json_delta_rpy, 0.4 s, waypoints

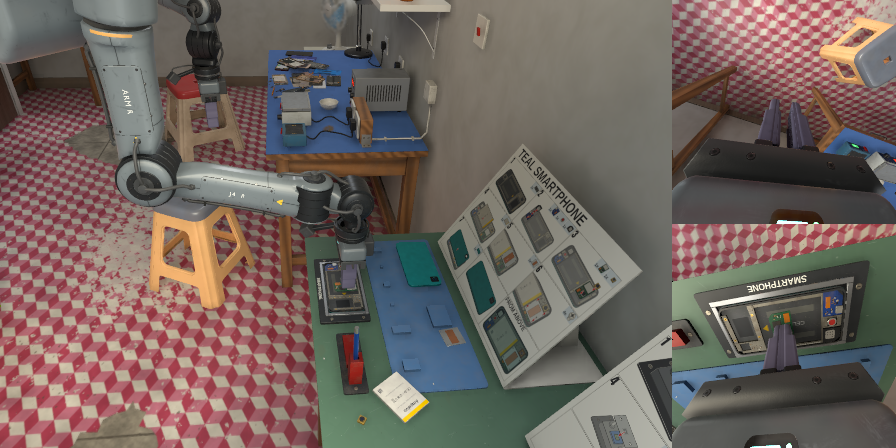R 261 -509 24, 0 0 -100, 76 66 0, 0. L 455 70 166, -1 0 -100, 62 79 -1, 15. Base. Camera -405 -906 721, 68 44 -58, 56 -83 3

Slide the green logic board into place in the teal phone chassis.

{"right": {"position": {"x": 3.9, "y": 3.7, "z": 8.0}, "rotation": {"roll": 0.1, "pitch": 0.0, "yaw": 0.0}, "grip": 0.40}, "left": {"position": {"x": 0.0, "y": 0.3, "z": 0.1}}}
